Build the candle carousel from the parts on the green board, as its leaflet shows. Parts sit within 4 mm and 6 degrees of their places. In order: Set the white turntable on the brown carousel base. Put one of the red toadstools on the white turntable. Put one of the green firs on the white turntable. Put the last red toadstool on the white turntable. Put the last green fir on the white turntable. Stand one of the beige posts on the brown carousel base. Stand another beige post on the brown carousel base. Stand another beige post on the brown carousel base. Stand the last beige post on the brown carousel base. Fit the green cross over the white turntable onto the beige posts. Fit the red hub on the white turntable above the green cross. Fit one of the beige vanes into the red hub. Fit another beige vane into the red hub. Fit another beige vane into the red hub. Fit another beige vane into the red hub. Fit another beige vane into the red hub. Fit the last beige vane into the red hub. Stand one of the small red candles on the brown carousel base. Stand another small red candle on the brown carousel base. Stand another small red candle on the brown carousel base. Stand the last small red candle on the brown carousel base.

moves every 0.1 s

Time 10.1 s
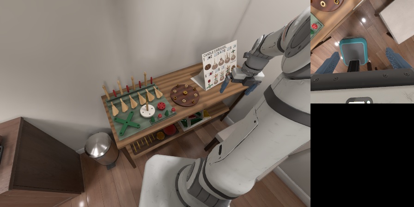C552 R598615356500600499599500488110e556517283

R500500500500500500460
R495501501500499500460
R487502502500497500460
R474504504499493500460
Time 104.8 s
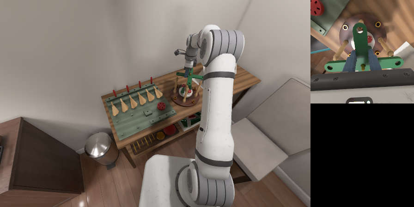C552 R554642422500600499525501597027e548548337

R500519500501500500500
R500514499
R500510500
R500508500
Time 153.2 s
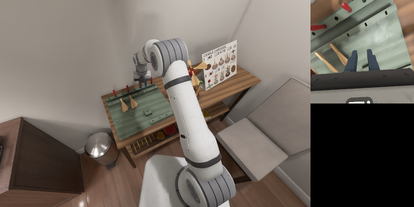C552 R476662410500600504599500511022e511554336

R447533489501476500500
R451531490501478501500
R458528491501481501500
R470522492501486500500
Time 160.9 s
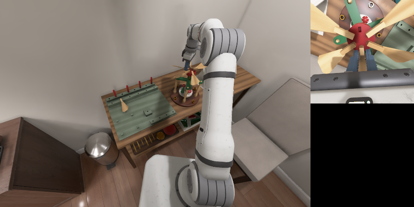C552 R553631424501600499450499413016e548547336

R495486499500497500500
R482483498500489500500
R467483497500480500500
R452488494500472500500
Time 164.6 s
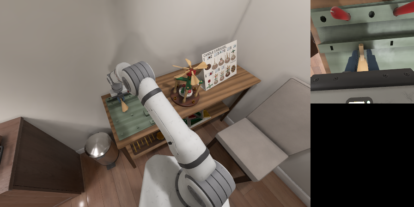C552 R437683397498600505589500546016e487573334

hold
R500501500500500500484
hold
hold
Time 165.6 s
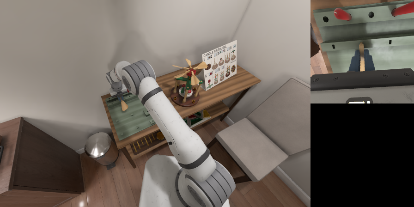C552 R437681397498600505589500546009e487571333

R502471501
R510470505499498500500
R521470510498496499500
R534469516498495498500
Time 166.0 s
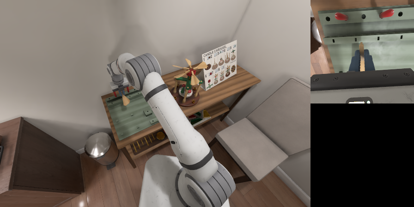C552 R443667400498600504587500550009e491565332

R543467520497493498500
R549467521497492498500
R551467521498492499500
R551467519499492499500
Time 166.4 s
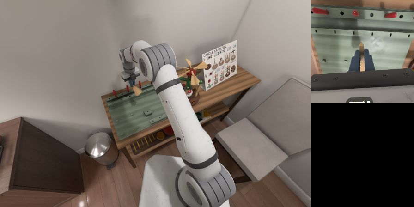C552 R464653409500600500581500559009e503557334

R551467518500493499500
R551467518501493499500
R550466518501493499500
R551466516502492498500
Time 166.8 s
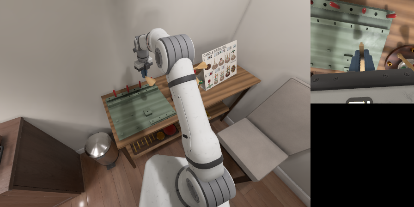C552 R485639417500600501574499567009e515551334

R551466515502492498500
R552466513502493499500
R554468511502493499500
R556471507502493498500
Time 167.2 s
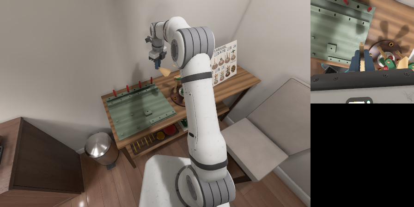C552 R507625422502600504566496575009e526545332

R557474504501493498500
R559480501500494499500
R561485498499495500500
R562492495498495500500
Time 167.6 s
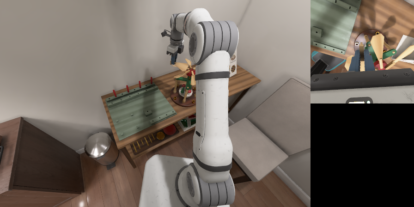C552 R533617422502600504559496581009e537540329

R562497492498495500500
R561505490498495500500
R559509489498495500500
R550511489498495500500
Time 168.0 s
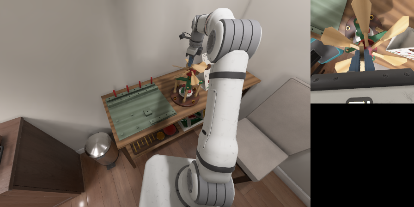C552 R558619418501600501553499585009e548539328

R540512490498496500500
R527511492
R516509495499499500500
R508506498
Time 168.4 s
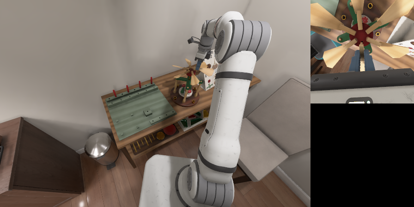C552 R568624415500600499550500587009e554539328

R504504499
R501502499
hold
hold
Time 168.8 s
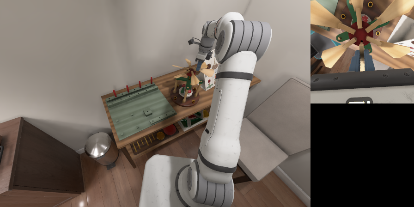C552 R569625415500600499550500587009e554539328

R500500500
hold
R500502500
R499504501
R499505501
R500505500
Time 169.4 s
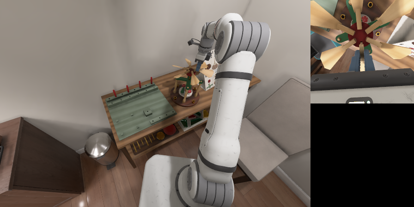C552 R568626415500600499550500587009e554540328

R501505499
R501504499
R500504499
R500504499
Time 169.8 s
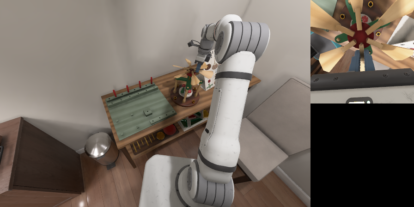C552 R569628415500600499550500587009e554540329

R500504500
R500504500
R500504500
R500503500
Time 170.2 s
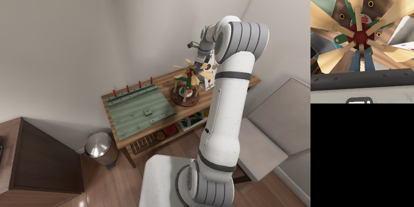C552 R569630415500600499550500587009e554541329

R500502500
hold
hold
R500501499500500500510
R500501499500500500507
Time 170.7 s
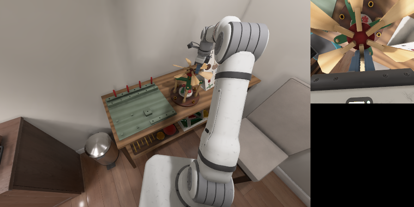C552 R569630415500600500550500587009e555541329

hold
hold
R500496501500500500506
R499489502500500499500
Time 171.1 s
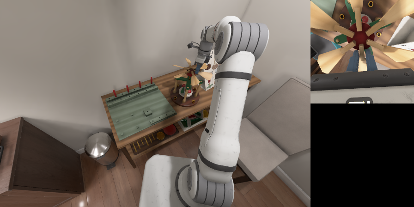C552 R569630415500600500550500587016e555541329

R493484507502504496510
R483483515504510491500
R472486518505515488500
R463491515505518488500
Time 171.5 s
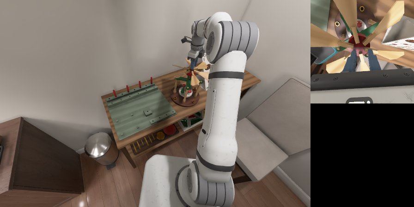C552 R560623421514599504562488577026e549540329

R456496504505521490500
R450502490503524494500
R447509485501526499500
R447516490500527503500
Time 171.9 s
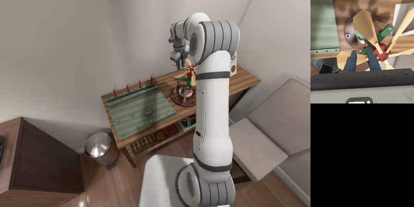C552 R539625418522598501584481551026e537540329

R448523502501527506500
R448527515504528508500
R451531524507529507500
R456534529510530504500
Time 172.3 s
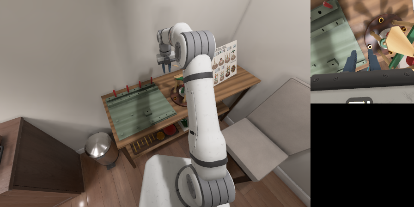C552 R518637424513599501599487511026e529549336

R462534530514529500500
R467532528517527496500
R471528524519524493500
R474526521520522492500
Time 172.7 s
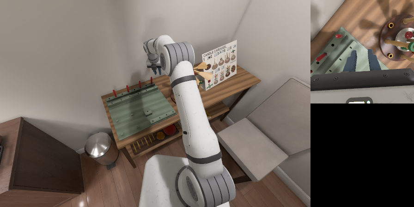C552 R504650435523596518594483470026e519560342

R475525519521521491500
R475524517521520491500
R475524514521519492500
R477524512522519491500
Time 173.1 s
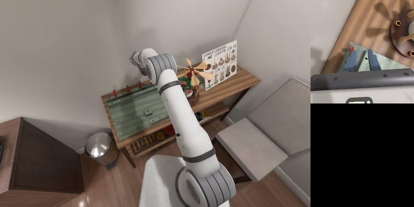C552 R494661442543583536578486440026e506571344

R482521510522518492500
R486518509521516493500
R492514507517512495500
R496511504512508496500
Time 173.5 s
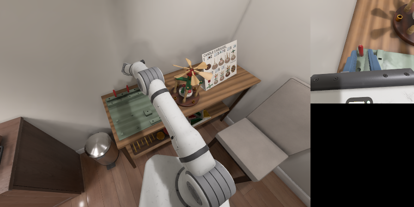C552 R489668446558567546563498422026e496587346

R499506503507504498500
R501504502503502499500
R502502502
hold
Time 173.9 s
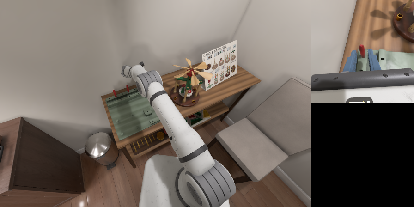C552 R489670446561564547561500420026e495591347

hold
hold
hold
R505506504
R510511508
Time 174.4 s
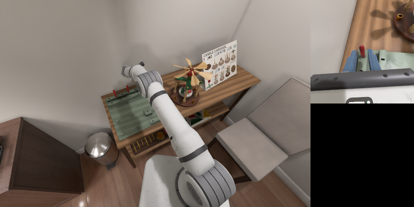C552 R490670447561564547561500420026e495592347

R512512509
R510510507501500500494
R507506505
R504504503
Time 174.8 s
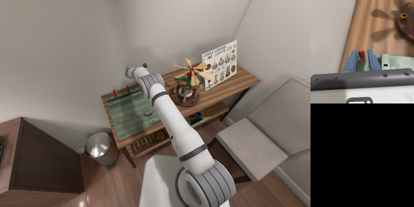C552 R494675450561564547561501420026e497596349

hold
hold
R500500500500500500488
hold
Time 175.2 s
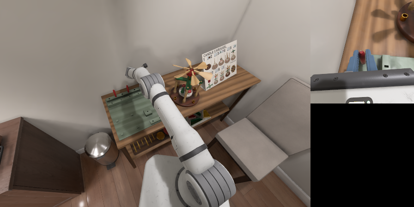C552 R494675451561564547561501420014e497597349

hold
hold
hold
R500500500500500500504
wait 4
R500492500
R500483500
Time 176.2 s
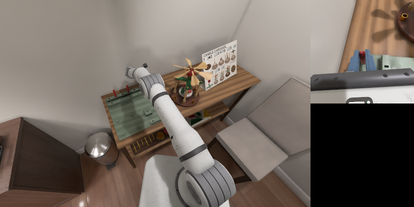C552 R494674451561564547561501420013e498596349

R501474499
R503473499500501500500
R512478498499505500500
R523486497500509500500
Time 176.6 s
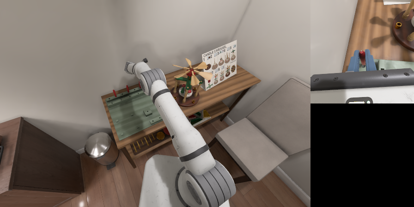C552 R495665450561564546560501420013e499589348

R540493494500515499500
R554497491500520500500
R562500490500523500500
R564500489500524500500
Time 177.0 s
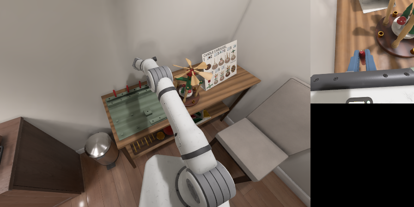C552 R517662447572564528535501406013e507589352

R563501488500524500500
R560501489500523500500
R552502490499520499500
R541502492500516499500
